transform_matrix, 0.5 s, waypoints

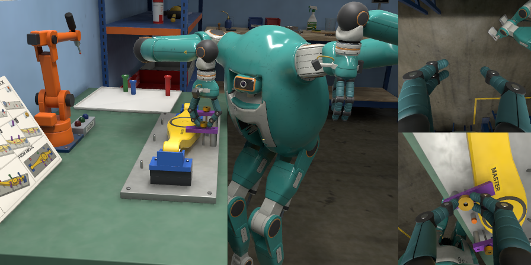R 379 42 903, 0 -1 -100, 42 -91 1, 20, tips 0 -19 145, 12 17 146, -12 20 147. L 296 464 1034, 0 -1 -100, -76 -65 1, 59, tips 0 39 145, 12 -38 147, -12 -38 147. Base. Camera 1238 979 1330, -63 -70 -34, -75 66 3
right matrix: 0.907 0.420 -0.003 0.379 0.420 -0.907 -0.007 0.042 -0.006 0.005 -1.000 0.903; gripper: 0.020; thumb: 0.000 -0.019 0.145; index: 0.012 0.017 0.146; middle: -0.012 0.020 0.147
left matrix: 0.654 -0.756 -0.002 0.296 -0.756 -0.654 -0.013 0.464 0.008 0.010 -1.000 1.034; gripper: 0.059; thumb: 0.000 0.039 0.145; index: 0.012 -0.038 0.147; middle: -0.012 -0.038 0.147
base: 0.000 0.000 0.000

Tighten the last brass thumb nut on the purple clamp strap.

right matrix: 0.117 0.993 -0.005 0.376 0.993 -0.117 -0.005 0.041 -0.005 -0.004 -1.000 0.904; gripper: 0.035; thumb: 0.000 -0.027 0.146; index: 0.012 0.027 0.147; middle: -0.012 0.028 0.147
left gripper: 0.061; thumb: 0.000 0.040 0.145; index: 0.012 -0.039 0.147
